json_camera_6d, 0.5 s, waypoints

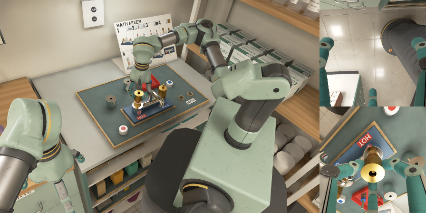R -96 -58 1002, -14 70 69, -83 -46 30, 36, tips 0 -26 147, 23 13 146, -22 13 147. L -251 193 541, -14 71 69, 42 -59 69, 142, tips 0 82 147, 71 -41 147, -71 -41 147. Base. Camera 818, 14 -71 -69
{"right": {"position": [-0.096, -0.058, 1.002], "rotation": [-0.532, 0.538, -0.654, -0.835, -0.463, 0.299], "gripper": 0.036, "thumb": [0.000, -0.026, 0.147], "index": [0.023, 0.013, 0.146], "middle": [-0.022, 0.013, 0.147]}, "left": {"position": [-0.251, 0.193, 0.541], "rotation": [-0.899, -0.385, 0.210, 0.416, -0.594, 0.689], "gripper": 0.142, "thumb": [0.000, 0.082, 0.147], "index": [0.071, -0.041, 0.147], "middle": [-0.071, -0.041, 0.147]}, "base": [0.000, 0.000, 0.000]}

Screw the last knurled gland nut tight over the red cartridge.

{"right": {"position": [-0.098, -0.049, 1.012], "rotation": [-0.532, 0.537, -0.654, -0.835, -0.462, 0.300], "gripper": 0.021, "thumb": [0.000, -0.009, 0.140], "index": [0.004, 0.000, 0.136], "middle": [-0.002, -0.001, 0.136]}, "left": {"position": [-0.251, 0.193, 0.541], "rotation": [-0.899, -0.386, 0.209, 0.416, -0.594, 0.689], "gripper": 0.142, "thumb": [0.000, 0.082, 0.147], "index": [0.071, -0.041, 0.147], "middle": [-0.071, -0.041, 0.147]}, "base": [0.000, 0.000, 0.000]}
